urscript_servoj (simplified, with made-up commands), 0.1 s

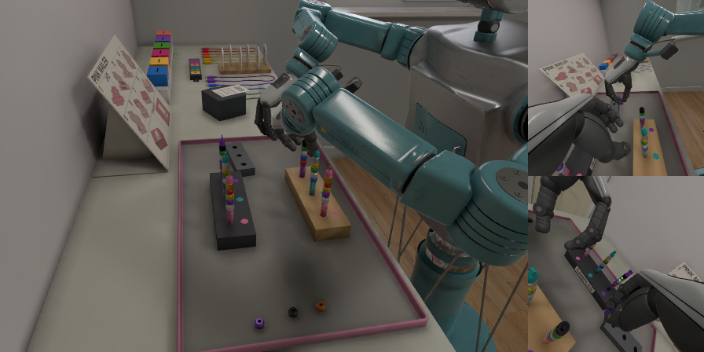R joints 114 42 -93 124 64 -76 73, 504 -108 148, 0 0 -100, 97 24 0, 3, tips 15 37 124, 24 54 126, 7 56 125. L joints 98 38 -75 98 114 -64 8, 478 37 185, -43 -26 -86, -52 85 0, 28, tips 15 -26 124, 24 -68 125, 6 -68 125. Torso joints 203. Base. Camera 686 693 547, -17 -83 -54, -98 18 3
right: servoj([1.9813, 0.7308, -1.6204, 2.1666, 1.1158, -1.3284, 1.2659])
right: rq_move(246)
right: set_thumb([0.015, 0.037, 0.124])
right: set_index([0.024, 0.054, 0.126])
right: set_middle([0.007, 0.056, 0.125])
left: servoj([1.7123, 0.6612, -1.3067, 1.7095, 1.9865, -1.1105, 0.1347])
left: rq_move(182)
left: set_thumb([0.015, -0.026, 0.124])
left: set_index([0.024, -0.068, 0.125])
left: set_middle([0.006, -0.068, 0.125])
set_torso([0.203])
set_base([0.000, 0.000, 0.0000])

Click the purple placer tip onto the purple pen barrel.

right: servoj([2.0312, 0.6568, -1.5805, 2.2767, 1.1641, -1.4913, 1.4988])
right: rq_move(255)
right: set_thumb([0.016, 0.044, 0.122])
right: set_index([0.023, 0.051, 0.125])
right: set_middle([0.007, 0.053, 0.124])
left: servoj([1.7135, 0.6614, -1.3064, 1.7105, 1.9861, -1.1106, 0.1358])
left: rq_move(181)
left: set_index([0.024, -0.069, 0.125])
left: set_middle([0.006, -0.068, 0.126])
